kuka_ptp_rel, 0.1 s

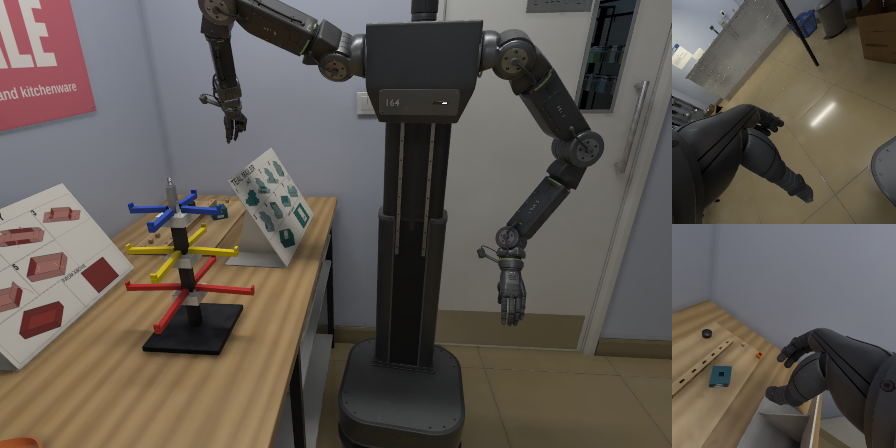R joints -36 129 -92 115 60 1 -151, -81 -622 1120, 1 -17 -98, -99 -14 1, 36, tips 13 15 105, 20 63 106, 5 64 105, -8 34 55, -18 33 50. L joints -14 46 -67 82 -59 -40 123, 174 268 711, -1 0 -100, -100 0 1, 81, tips 13 10 103, 18 -89 104, 3 -90 105, -11 -90 102, -24 -88 86. Torso joints 913. Base. Camera 1187 17 1386, -90 -20 -39, -21 98 -2

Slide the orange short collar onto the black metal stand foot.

R: PTP_REL {A1 -1.36, A2 0.46, A3 1.04, A4 0.31, A5 0.29, A6 0.23, A7 0.42}
R: GRIP(36.0)
L: PTP_REL {A1 0.34, A2 -0.05, A3 0.01, A4 -0.13, A5 0.57, A6 0.35, A7 -0.40}
SET_base({forward -25.2, left -1.6, turn_left -0.73})
